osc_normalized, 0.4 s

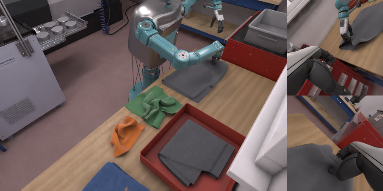R 500 102 43, 0 3 -100, 6 100 3, 1, tips 17 42 122, 23 58 125, 4 58 124. L 372 332 183, 0 0 -100, -86 52 0, 83, tips 15 3 125, 21 -96 126, 4 -96 125. Base. Camera 748 -1086 867, -41 54 -74, 79 61 0

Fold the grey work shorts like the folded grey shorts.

[-0.008, -0.085, 0.152, 0.056, 0.004, -0.002, 1.00, 0.000, 0.000, 0.000, 0.000, 0.000, 0.000, 0.000, 0.000, 0.000, 0.000, 0.000, 0.000, 0.000, 0.000, 0.000, -0.73, 0.000, 0.000, 0.000, 0.000, 0.000, 0.000, 0.000, 0.000, 0.000, 0.000, 0.000, 0.000]
